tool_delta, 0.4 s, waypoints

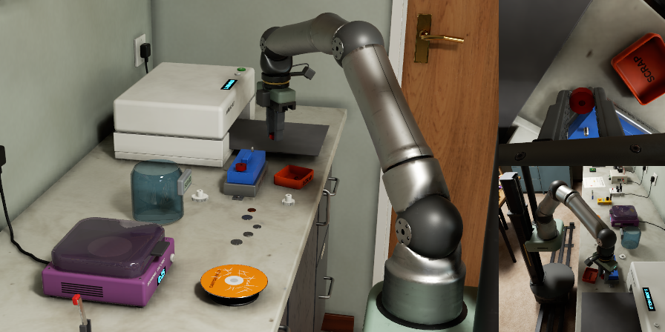R 68 660 1908, 0 100 0, 48 0 -88, 25. Camera 752, 0 36 93, 100 -1 0

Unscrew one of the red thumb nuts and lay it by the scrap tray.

R516501550500500603475
